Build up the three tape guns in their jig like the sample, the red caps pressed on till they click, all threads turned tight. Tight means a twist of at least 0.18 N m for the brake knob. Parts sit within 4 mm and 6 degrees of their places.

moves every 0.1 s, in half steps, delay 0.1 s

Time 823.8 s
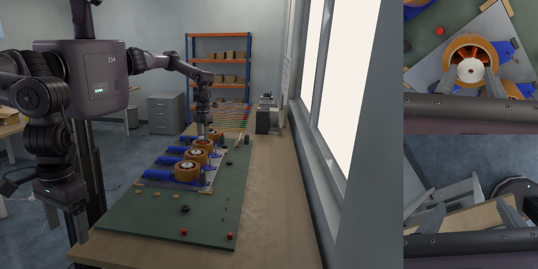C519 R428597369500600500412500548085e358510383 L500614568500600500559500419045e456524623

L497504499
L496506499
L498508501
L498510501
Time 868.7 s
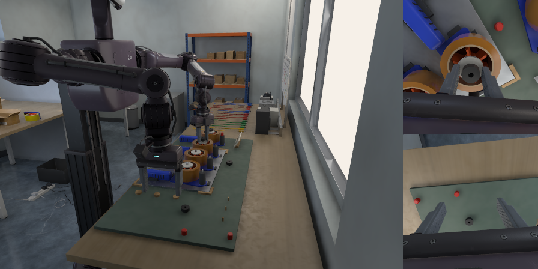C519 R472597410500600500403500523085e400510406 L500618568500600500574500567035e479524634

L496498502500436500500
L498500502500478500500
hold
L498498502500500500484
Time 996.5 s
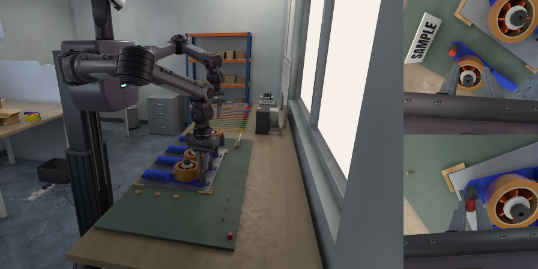C519 R500616486501600500411500546015e454515436 L516597595500600499404499474036e467503645

R496528498
hold
R498502500
R498496498
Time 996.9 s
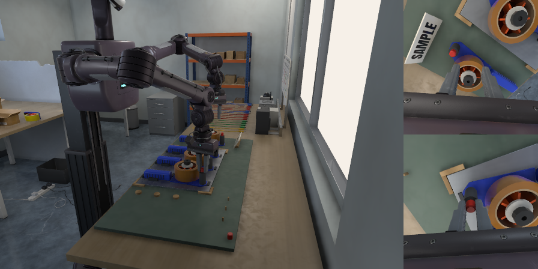C519 R500619486500600500411500546015e455517437 L516597595499600499404499474036e467503645

hold
hold
hold
R498498500500500500510
hold
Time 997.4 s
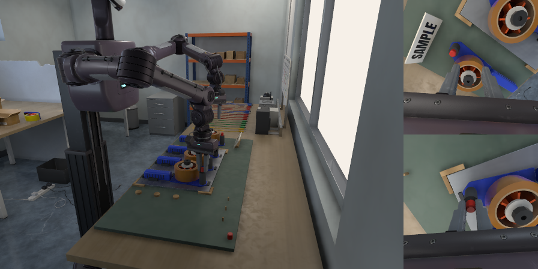C519 R500619486500600500411500546015e454517437 L516597595500600499404499474036e467503645

hold
hold
hold
hold
hold
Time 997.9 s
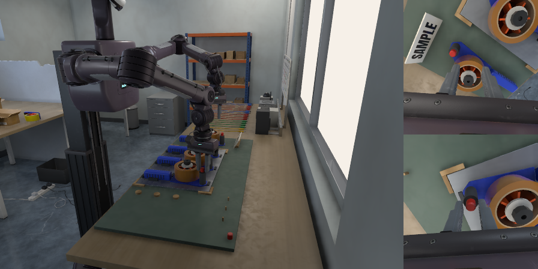C519 R500619486500600500411500546025e455517437 L516597595500600499404499474036e467503645

hold
R496500496
hold
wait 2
R496488496
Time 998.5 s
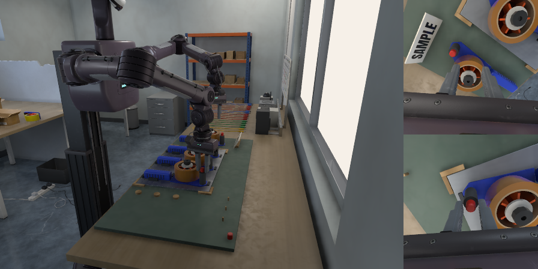C519 R500619486500600500411500546025e454517437 L516597595500600499404499474036e467503645

R496478496
R498478498
R498482498
R496488498
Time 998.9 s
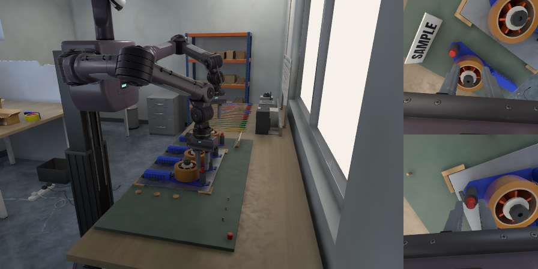C519 R499616486500600500411500546025e454515436 L516597595500600499404499474036e467503645

hold
hold
hold
R498500498500500500475
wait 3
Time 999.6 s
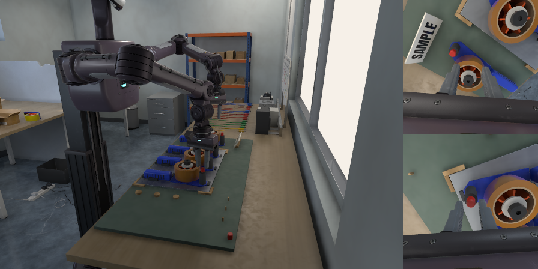C519 R499614485500600500411500546025e454514436 L516597595500600499404499474036e467503645

hold
hold
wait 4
R498500498
R498504498
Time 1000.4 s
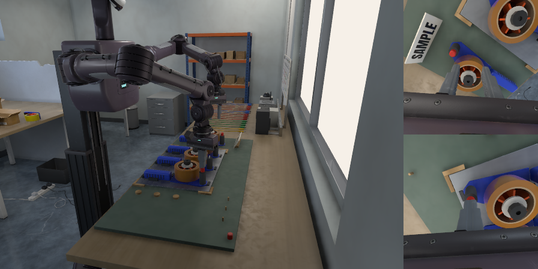C519 R499614485500600500411500546000e454514436 L516597595500600499404499474036e467503645

R498508498
R498508500
R496508500
R496512498
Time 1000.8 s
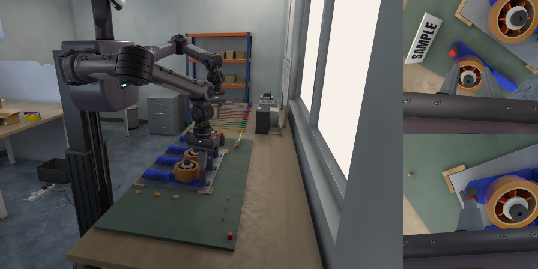C519 R499615485500600500411500546000e454515436 L516597595500600499404499474036e467503645

R496514498500500500500
R496514498
hold
hold
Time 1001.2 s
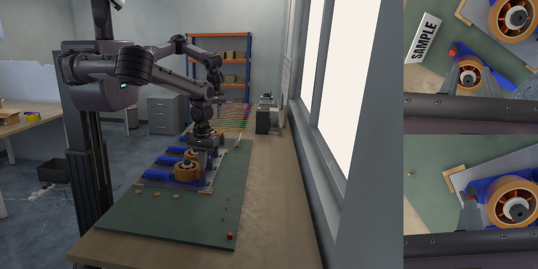C519 R499615485500600500411500546000e454515436 L516597595500600499404499474036e467503645

R496512498
R496508498
R496502498
R496498498
hold
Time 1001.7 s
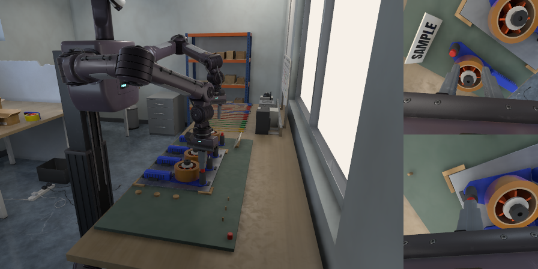C519 R499615485500600500411500546000e454515436 L516597595499600499404499474036e467503645

hold
hold
hold
R498478496
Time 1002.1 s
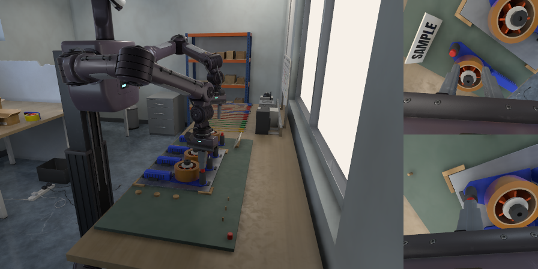C519 R499615485500600500411500546000e454515436 L516597595500600499404499474036e467503645

R502460486500500500534
R510464454e485476484
R517480421e477482475
R523494403e477492475
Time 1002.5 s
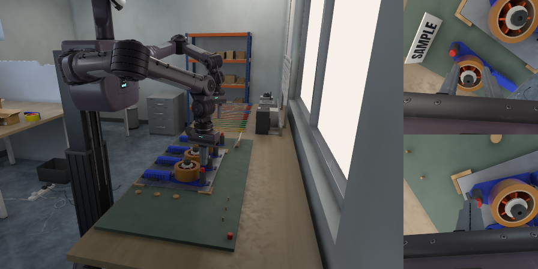C519 R501609479500600500411500546008e451511433 L516597595500600499404499474036e467503645

R524506395
R524510393
R524512395
R524510395
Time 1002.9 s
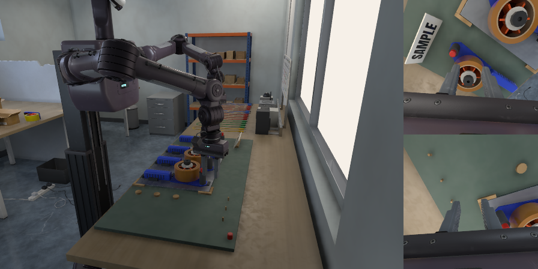C519 R507610456500600500411500546034e446511427 L516597595500600499404499474036e467503645

R524510395
R524512395e506508504
R524512397e517508515
R525512401e523516519
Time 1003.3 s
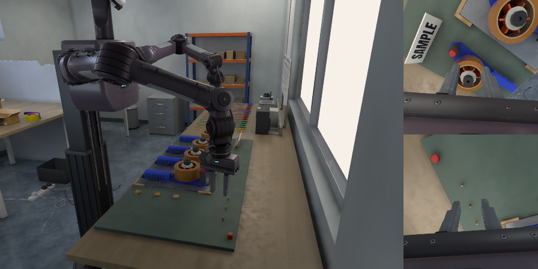C519 R512613435500600500411499546034e445513426 L516597595500600499404499474036e467502645

R523512409e527536523
R517516425e529542529
R510520444
R507516466
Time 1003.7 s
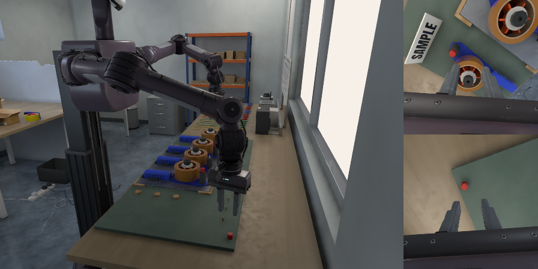C519 R518617414500600500411499546034e449518430 L516597595500600499404499474036e467503645

R502514486
hold
R496502500
hold
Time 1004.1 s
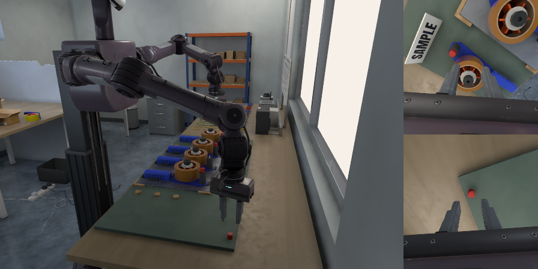C519 R519620410500600500411500546034e452522433 L516597595500600499404499474036e467503645

hold
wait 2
R494498504
hold
R494498502
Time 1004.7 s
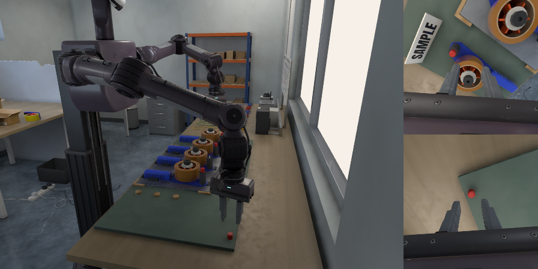C519 R519620410500600500411500546034e451522433 L516597595500600499404499474036e467503645

hold
hold
R496512500
R496528500
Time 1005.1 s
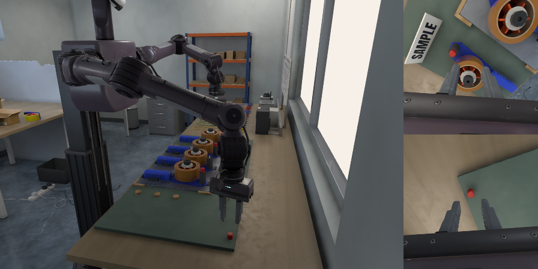C519 R519620411500600500411500546034e451522432 L516597595500600499404499474036e467503645

R496542502
R496548502
R494546502
R496534500
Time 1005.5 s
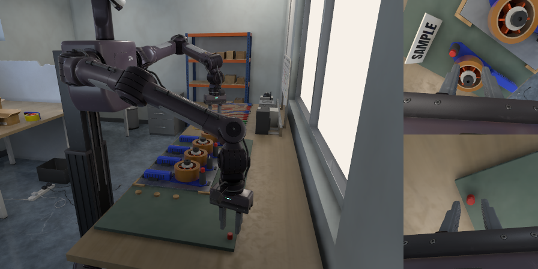C519 R519629411500600500411500546034e453528436 L516597595500600499404499474036e467503645

R496522500
R494512500
R494504502
hold
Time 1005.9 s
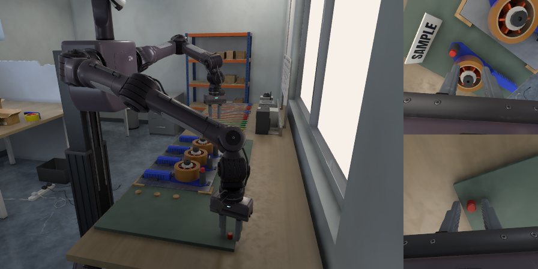C519 R519635411500600500411500546034e455533439 L516597595500600499404499474036e467503645

hold
R494498502500500500466
hold
hold
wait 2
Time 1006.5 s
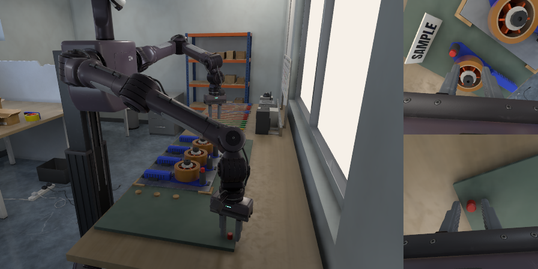C519 R519635411500600500411500546034e455534439 L516597595500600499404499474036e467503645

hold
hold
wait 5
R492498500
hold
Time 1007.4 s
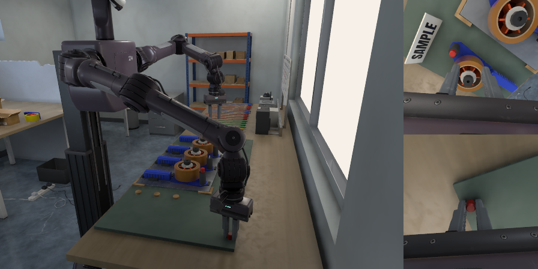C519 R519635411500600500411500546015e455534439 L516597595500600499404499474036e467503645

hold
hold
R494476502
R494452502
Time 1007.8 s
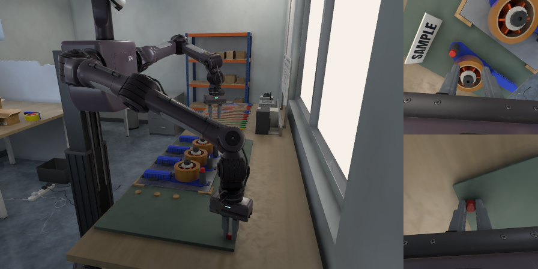C519 R519634411500600500411500546015e454534439 L516597595500600499404499474036e467503645

R494428500
R492416510
R489426542
R487450579
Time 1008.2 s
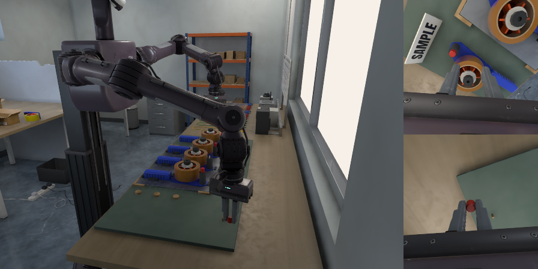C519 R519619412501600500411501546015e451523432 L516597595500600499404499474036e467503645

R486472601
R486486607
R486492607
R486492607
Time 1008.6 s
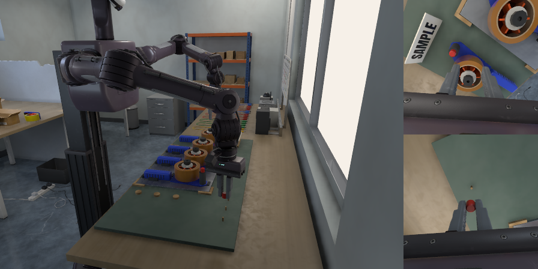C519 R516614431500600500411500546015e447517427 L516597595500600499404499474036e467503645

R486494607e519498521
R486494607e523494525
R488492604
R486492607
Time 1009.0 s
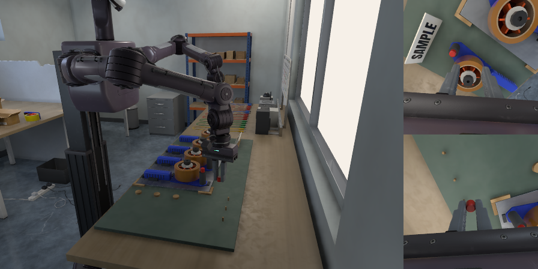C519 R514612455500600500411500546015e449516430 L516597595499600499404499474036e467503645

R486494607e531498539
R486492607e534486547
R488492606e536492555
R486494605e534498557
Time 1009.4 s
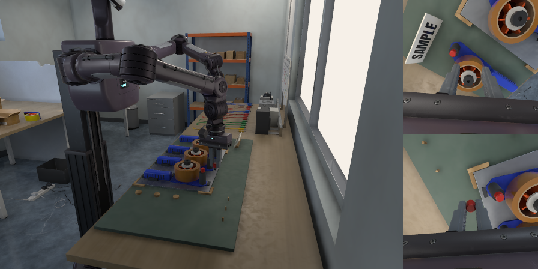C519 R511610482500600500411500546015e455514438 L516597595499600499404499474036e467503645

R486492605e532488563
R486492603e530486569
R487492599e526496567
R487496593
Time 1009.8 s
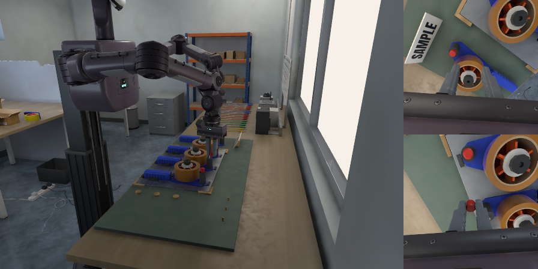C519 R509609505500600500411500546015e462512452 L516597595500600499404499474036e467503645

R490510570
R494522546
R495524520
R496518504
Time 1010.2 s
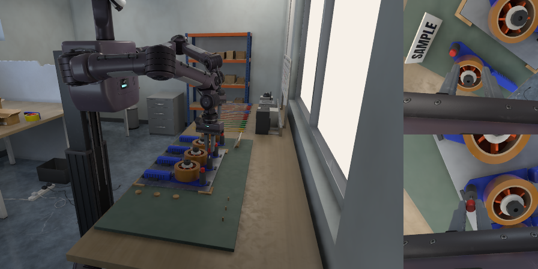C519 R507612520500600500411500546015e466515463 L516597595500600499404499474036e467503645

R498508498
hold
R496500500
hold
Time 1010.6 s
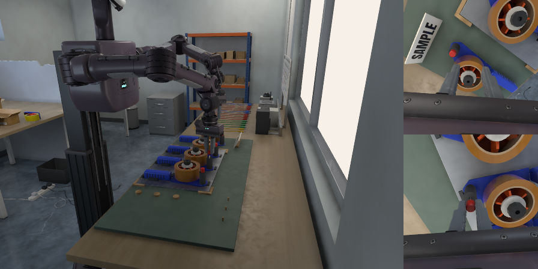C519 R507614520500600500411500546015e467517464 L516597595500600499404499474036e467503645

hold
R498498498
R500498496
R502498494
hold
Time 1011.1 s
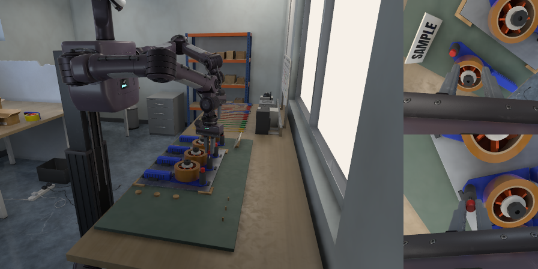C519 R507614520500600500411500546015e467517464 L516597595500600499404499474036e467503645

hold
hold
R496502498
R494506498
R496510498
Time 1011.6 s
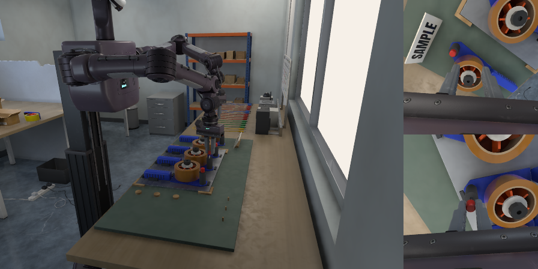C519 R508614519500600500411500546015e467517464 L516597595500600499404499474036e467503645

R496510498
R496510498
R498510498
R498510500
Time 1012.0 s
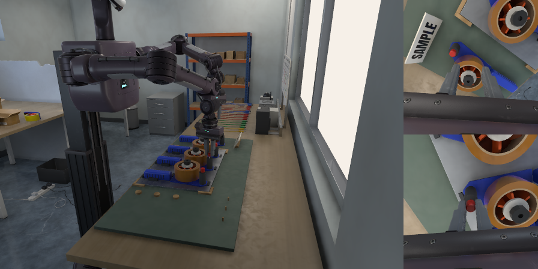C519 R507617519500600500411500546015e467518464 L516597595500600499404499474036e467503645

R498510500
R498510498
R498512498
R498510498
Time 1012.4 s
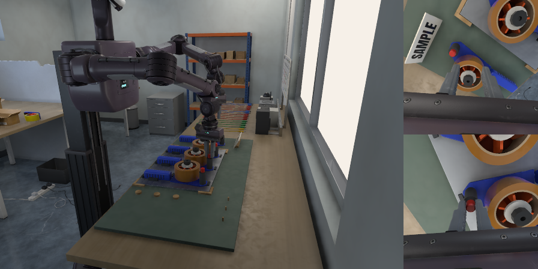C519 R507619519500600500411500546015e467519465 L516597595500600499404499474036e467503645

R498504500
R498500500
hold
hold
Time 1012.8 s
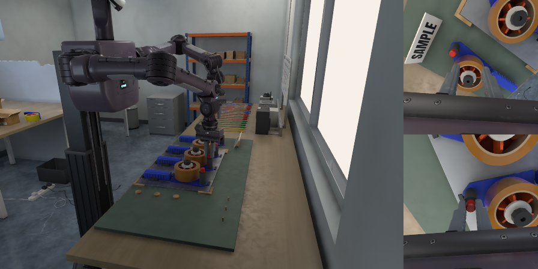C519 R507619519500600500411500546015e467520465 L516597595499600499404499474036e467503645

R496498498
hold
hold
hold
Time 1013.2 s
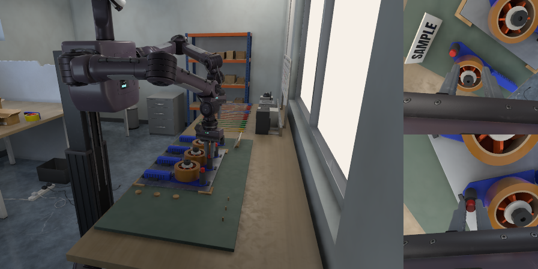C519 R507619519500600500411500546015e467520464 L516597595499600499404499474036e467503645

hold
R498498500500500500510
hold
hold
R496498498
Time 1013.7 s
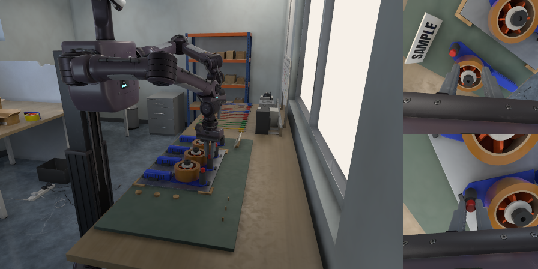C519 R507619519500600500411500546015e467520465 L516597595500600499404499474036e467503645

hold
hold
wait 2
R498480498
R498460494500500498540
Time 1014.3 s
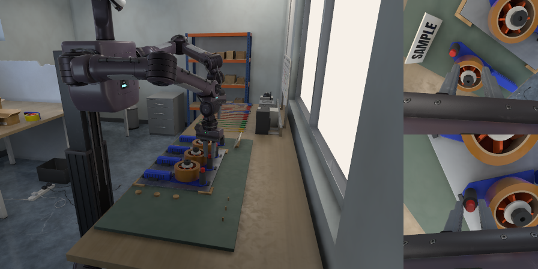C519 R507619519500600500411500546025e467519464 L516597595500600499404499474036e467503645

R493448474500500498540e493466478
R486444452502500500540e485448461
R481456427502500500540e476452443
R477470407500500500540
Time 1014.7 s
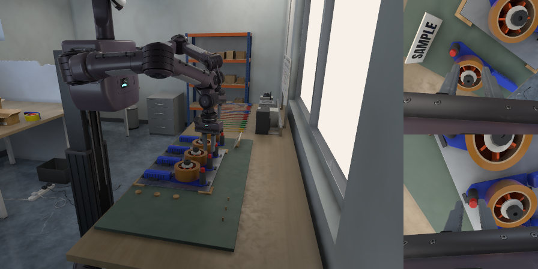C519 R506609514501600500411500546027e465511458 L516597595500600499404499474036e467503645

R475476401500500502538
R475480401
R477480403
R477480405e450480438
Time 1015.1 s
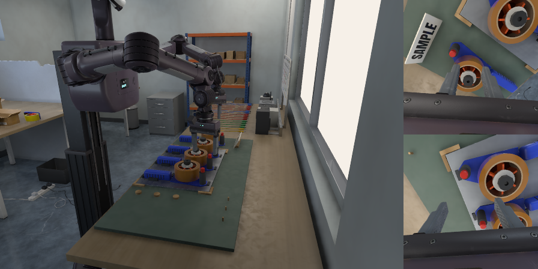C519 R501603493500600501411500546080e456506441 L516597595500600499404499474036e467503645

R475478403
R475478403
R475480401
R477480403
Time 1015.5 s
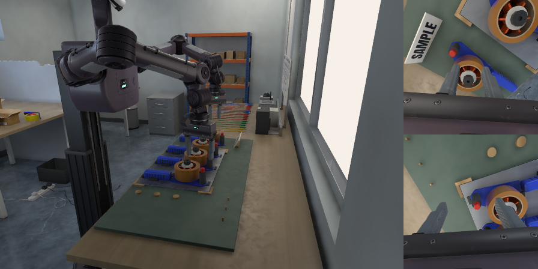C519 R496598472500600501411500546080e443503427 L516597595499600499404499474036e467503645

R477482407
R479484417e453496470
R482490431e463494479
R486498446
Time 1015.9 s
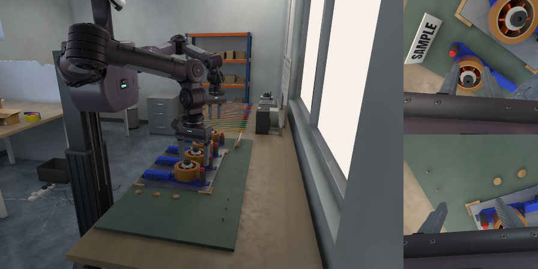C519 R492595451500600501411500546080e430502417 L516597595500600499404499474036e467503645

R491506466
R493508482
hold
hold
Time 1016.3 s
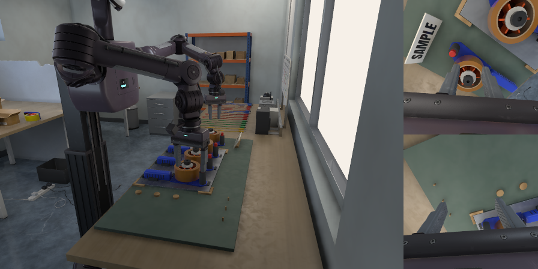C519 R490595443500600501411500546080e426503415 L516597595500600499404499474036e467503645

hold
R498500500
hold
hold
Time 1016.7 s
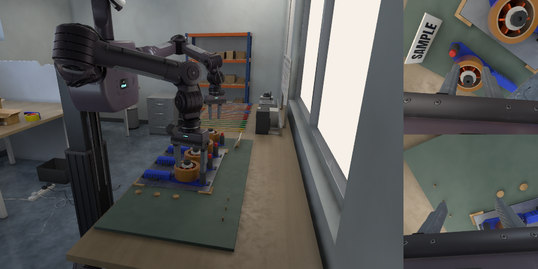C519 R490596443500600500411500546080e425503414 L516597595500600499404499474036e467503645

hold
hold
hold
hold
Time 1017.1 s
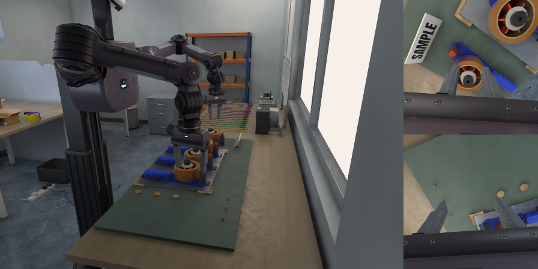C519 R490596443500600500411500546080e426503414 L516597595500600499404499474036e467503645

hold
R498498500
done
